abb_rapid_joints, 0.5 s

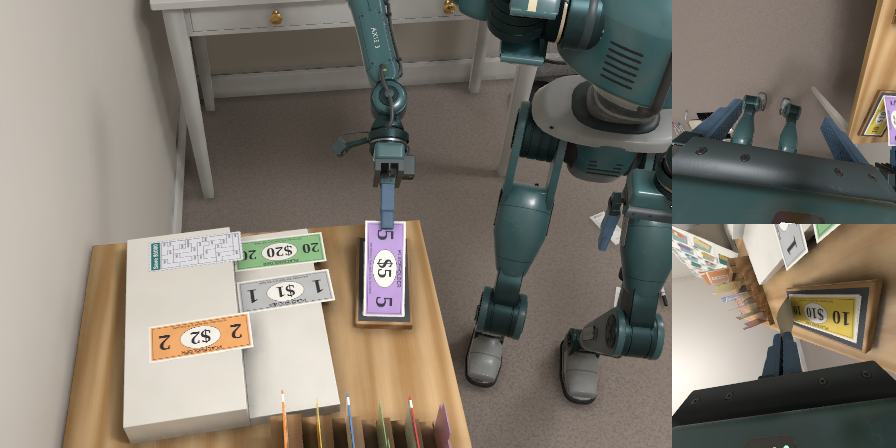R joints 82 120 -123 138 -20 -13 -2, 330 -388 889, 85 14 -50, -49 -9 -87, 2. L joints 98 12 -84 93 99 -97 82, 416 -17 1018, 0 0 -100, 0 -100 0, 110. Torso joints 363. Base. Camera 1140 -305 1809, -65 -13 -75, -20 98 0
T_ROB_R: MoveAbsJ [82.0,120.1,-122.9,137.5,-20.3,-12.5,-2.1], vmax, fine, tool0;
T_ROB_R: g_MoveTo 1.6;
T_ROB_L: MoveAbsJ [98.5,12.1,-84.1,92.8,98.7,-97.2,81.7], vmax, fine, tool0;
T_ROB_L: g_MoveTo 110.0;
Set_torso [362.7];
Set_base [0.0,0.0,0.0];

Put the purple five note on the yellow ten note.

T_ROB_R: MoveAbsJ [98.8,126.8,-144.8,130.8,-32.2,-6.9,-3.2], vmax, fine, tool0;
T_ROB_R: g_MoveTo 0.0;
Set_base [-0.1,-0.1,0.0];
